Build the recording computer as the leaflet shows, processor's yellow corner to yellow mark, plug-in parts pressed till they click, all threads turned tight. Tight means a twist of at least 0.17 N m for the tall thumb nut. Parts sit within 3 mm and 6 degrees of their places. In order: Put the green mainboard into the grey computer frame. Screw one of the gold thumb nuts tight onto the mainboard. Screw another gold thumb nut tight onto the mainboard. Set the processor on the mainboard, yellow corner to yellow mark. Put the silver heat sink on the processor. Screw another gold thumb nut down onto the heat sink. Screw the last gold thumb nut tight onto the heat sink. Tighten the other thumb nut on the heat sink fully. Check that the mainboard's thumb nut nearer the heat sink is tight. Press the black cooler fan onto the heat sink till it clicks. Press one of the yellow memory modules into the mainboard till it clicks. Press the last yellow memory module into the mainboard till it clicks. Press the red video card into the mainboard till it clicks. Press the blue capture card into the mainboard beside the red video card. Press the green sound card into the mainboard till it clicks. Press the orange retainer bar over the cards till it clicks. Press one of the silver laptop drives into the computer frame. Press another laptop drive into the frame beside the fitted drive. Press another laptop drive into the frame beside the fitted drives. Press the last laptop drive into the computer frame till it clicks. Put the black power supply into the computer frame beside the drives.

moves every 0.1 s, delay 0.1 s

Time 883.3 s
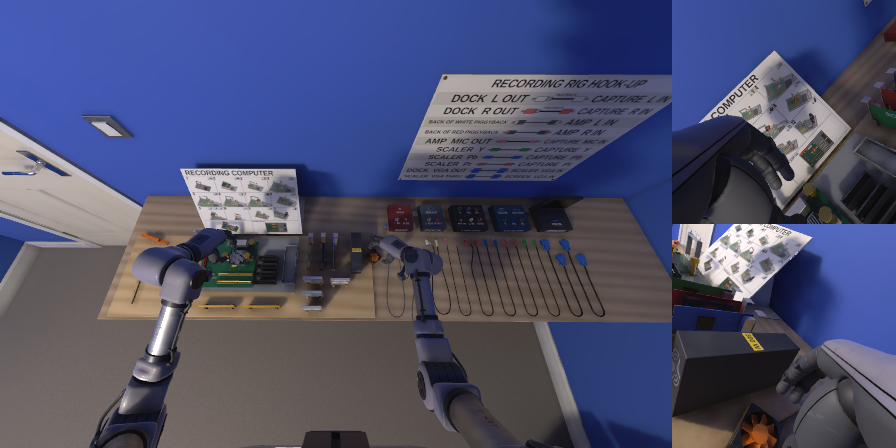C565 R541716317474597503442482579059t515510624i524584625m505584625r489540566l473538560e559651221 L414669305500600500473500404032t515477624i523429625m505430625r489460566l473462559e400641204 E500566

R496517500
R496515500
R497513499 L500501500
R498508499
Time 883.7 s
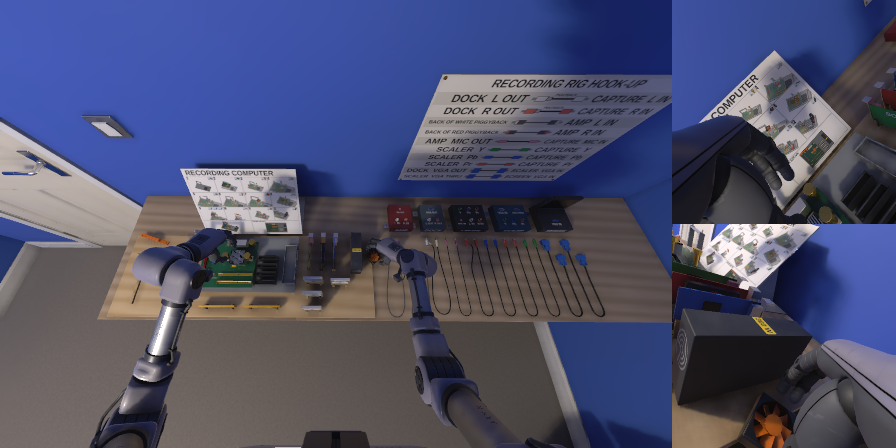C565 R539723317474597503442482579059t515510624i524584625m505584625r489540566l473538560e558651224 L414669305500600500473500404032t515477624i523429625m505430625r489460566l473462559e400641204 E500566

hold
hold
Rt500502500i500498500m500498500
Rt500506500i500495500m500495500
hold
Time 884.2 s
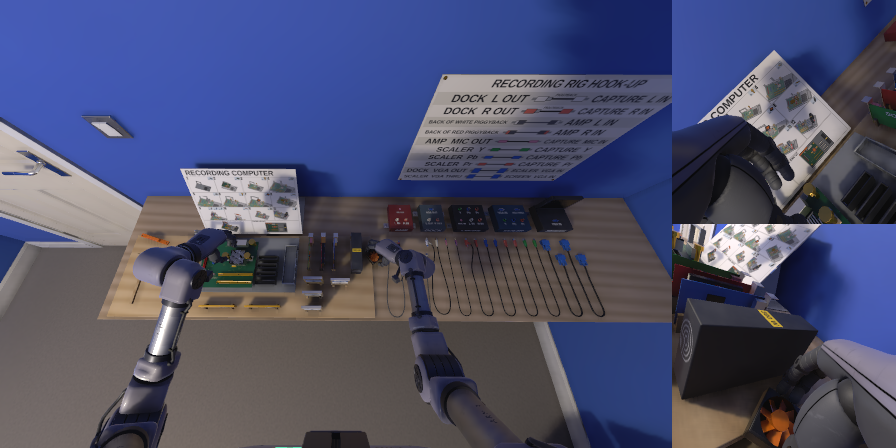C565 R539725317474597503442482579059t515510624i524584625m505584625r489540566l473538560e557651224 L414669305500600500473500404032t515477624i523429625m505430625r489460566l473462559e400641204 E500566

Rt500505500i500495500m500495500
Rt500504500i500495500m500495500
Rt500499500i500495500m500495500
Rt501507499m500497499
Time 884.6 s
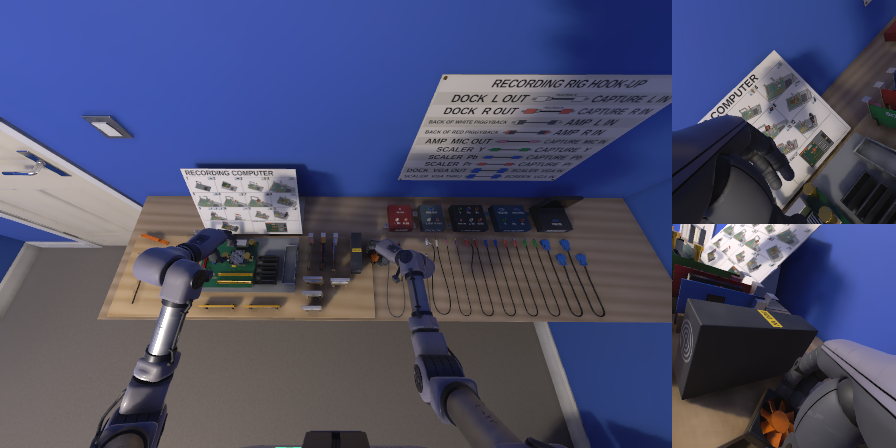C565 R539725317474597503442482579048t515515624i523577625m505577625r489540566l473538560e557651224 L414669305500600500473500404032t515477624i523429625m505430625r489460566l473462559e400641204 E500566

Rt502526495i499490498m500490497r500500497l500500498
Rt504542487i499482496m500483494
Rt504544484i498479495m500480493r500500497l500500497
Rt505545483i498476494m500477492r500500497
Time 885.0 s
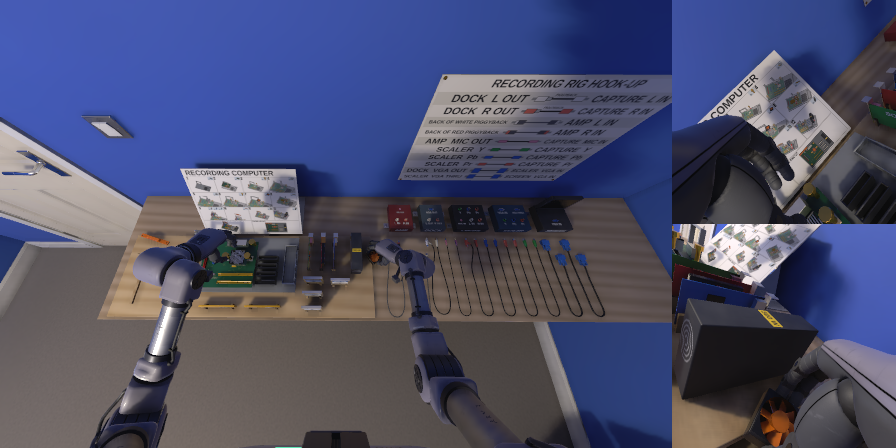C565 R539725317474597503442482579044t515518624i523576625m505577625r489540564l473538558e557651224 L414669305500600500473500404032t515477624i523429625m505430625r489460566l473462559e400641204 E500566

Rr500500497l500500498
Rr500500497l500500498
Rr500500497l500500498
hold
Rr500501497l500501498
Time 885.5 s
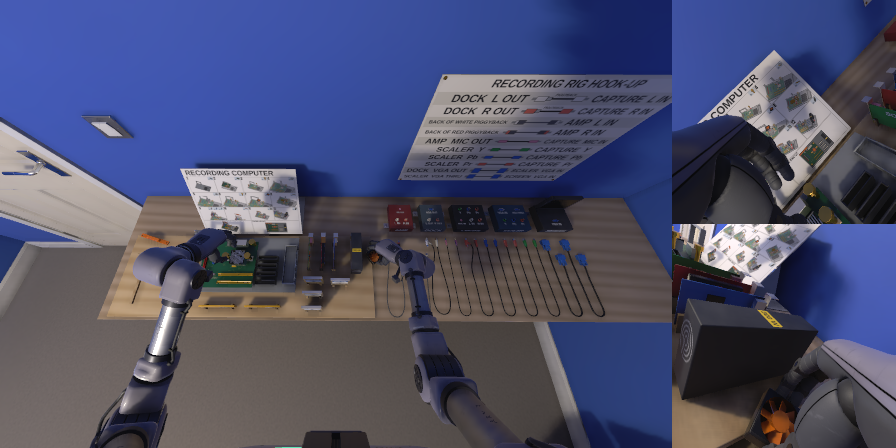C565 R539725317474597503442482579043t514518624i523576625m505576625r489540559l473538554e557651224 L414669305500600500473500404032t515477624i523429625m505430625r489460566l473462559e400641204 E500566

hold
R500500501
Rr500501499l500501498
R499500501
hold
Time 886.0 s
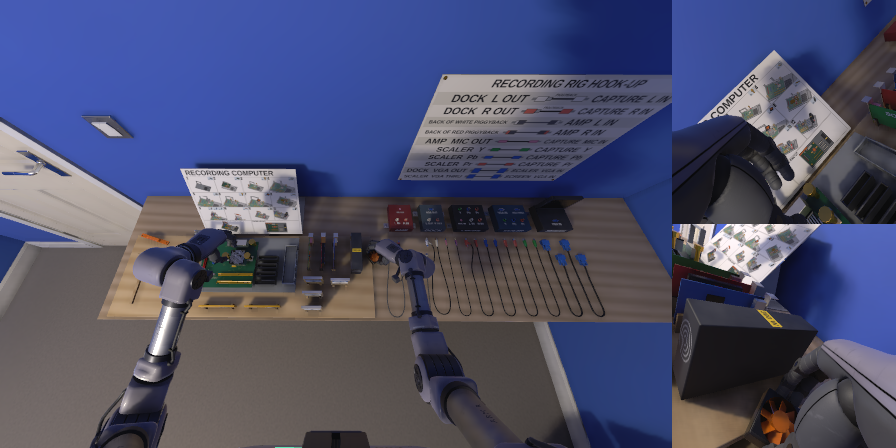C565 R539725317474597503442482579043t514518624i523576625m505576625r488541556l473539552e557651225 L414669305500600500473500404032t515477624i523429625m505430625r489460566l473462559e400641204 E500566

hold
R500500500
R500494500
R500484500
R500470500
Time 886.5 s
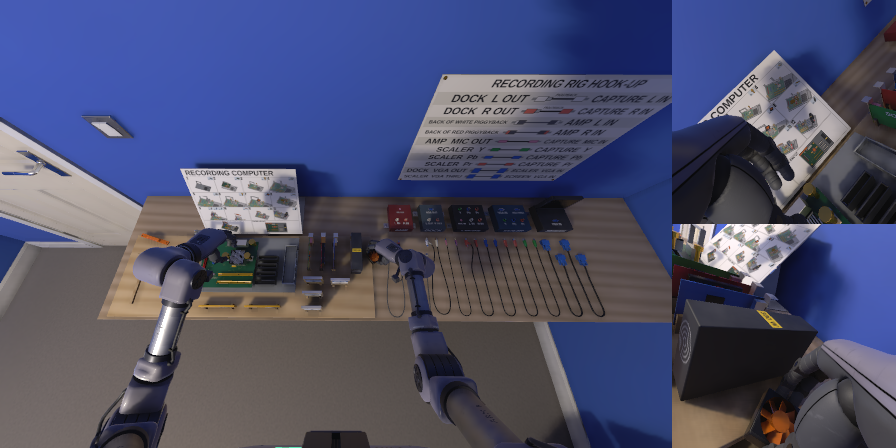C565 R539724317474597503442482579043t514518624i523576625m505576625r488542556l472539551e557651224 L414669305500600500473500404032t515477624i523429625m505430625r489460566l473462559e400641204 E500566

R500457500
R500450500
R500449500
R500455499500500500500
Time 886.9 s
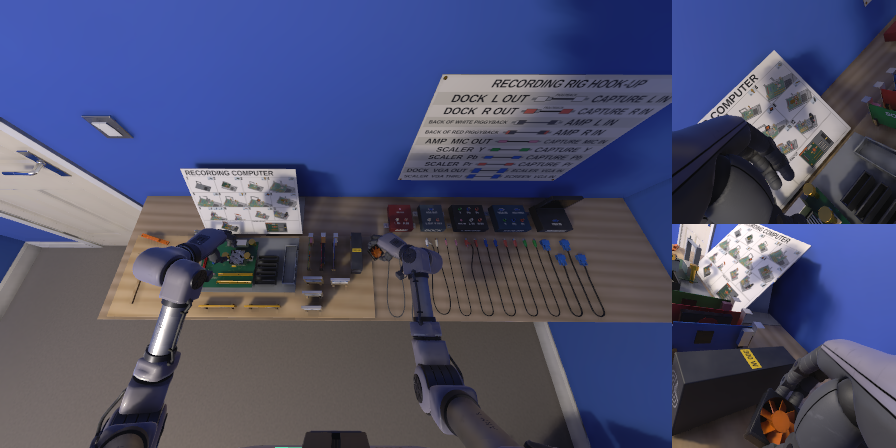C565 R539710317475597504442482579043t514518624i523576625m505576625r488542556l472539551e557652219 L414669305500600500473500404032t515477624i523429625m505430625r489460566l473462559e400641204 E500566

R500468500
R500483500
R500493500
hold
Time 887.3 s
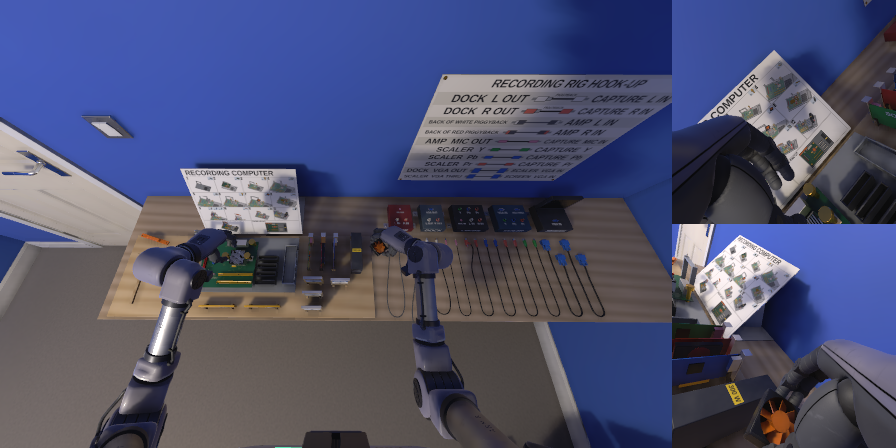C565 R539693317475597504442482579043t514518624i523576625m505576625r488542556l472539551e556652218 L414669305500600500473500404032t515477624i523429625m505430625r489460566l473462559e400641204 E500566

R500500500
hold
Rt507544483r500501500l500501500 B500501500
B499505500
B497512500
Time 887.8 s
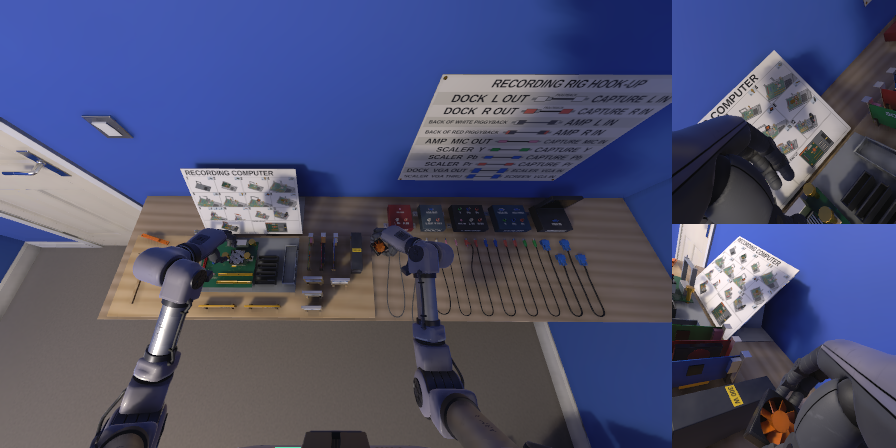C565 R539693317475597504442482579043t515518624i523576625m505576625r488542556l472540551e556652218 L414669305500600500473500404032t515477624i523429625m505430625r489460566l473462559e400641204 E500566

B496518500
B495525500
L500499501500499500500 B493531500
L499499500 B492536500
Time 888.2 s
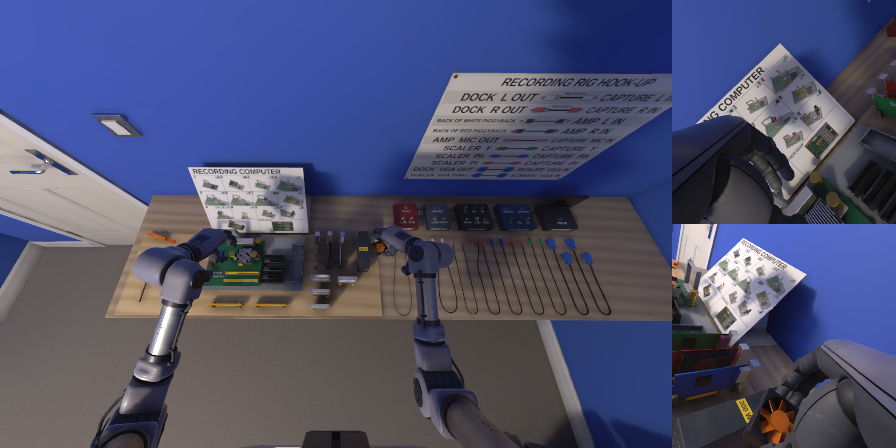C566 R539694313475597504442482579043t516518624i523576625m505576625r488543556l472540551e558654214 L414671301500600500473500404032t515477624i523429625m505430625r489460566l473462559e402643200 E500566

B491541500
B490546501
B489550501
B488554500
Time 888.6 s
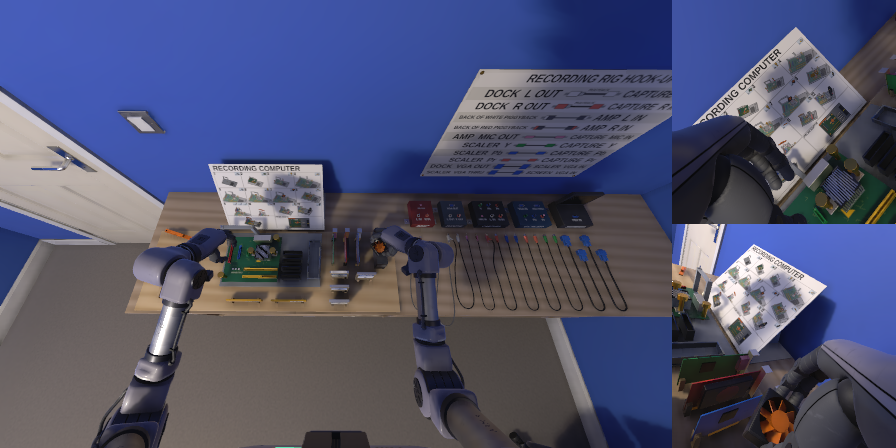C565 R536693316475597504443482580043t516518624i523576625m505576625r488543556l472540551e555652217 L411670305500600500473500404032t515477624i523429625m505430625r489460566l473462559e399642205 E500566

B487560500
B486563500
B485567501
B485568501
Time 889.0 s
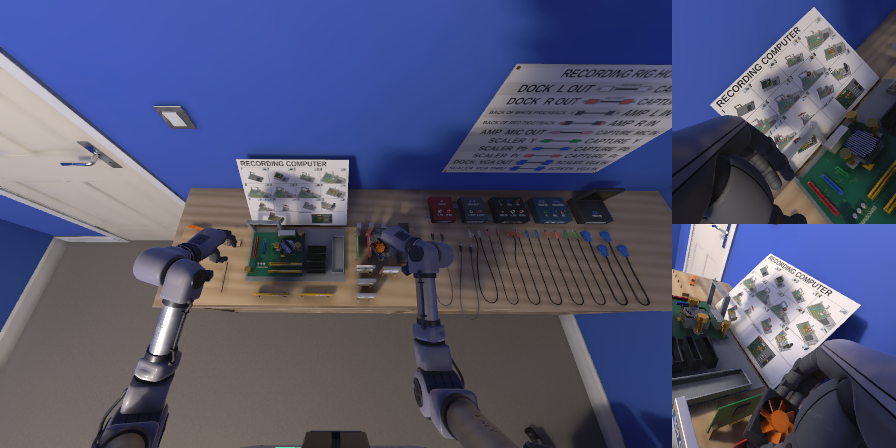C566 R536691316475597504442482579043t516518624i523576625m505576625r488543556l472540551e557650217 L411667304500600500474500404032t515477624i523429625m505430625r489460566l473462559e401639203 E500566

B485570500
B485572500
B484574500
B484573501
